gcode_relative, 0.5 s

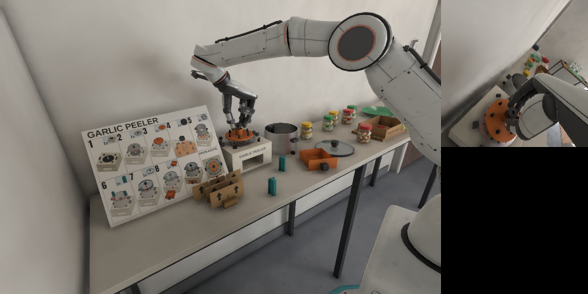R 710 -58 174, 0 -1 -100, -18 -98 1, 25, tips 21 42 177, 34 88 179, 9 87 177, -14 61 79, -31 60 72. Base. Camera 172 574 463, 65 -63 -42, -72 -69 -8

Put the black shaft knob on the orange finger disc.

G91 G1 X0.5 Y1.6 Z2.4 A0.4 B0.1 C44.2 S34.9
M100 (thumb) -0.1 -2.7 0.0
M100 (index) 0.1 6.0 -0.5
M100 (middle) 0.0 6.6 1.0
M100 (ring) 0.4 -3.0 9.2
M100 (little) -0.5 -2.1 7.7
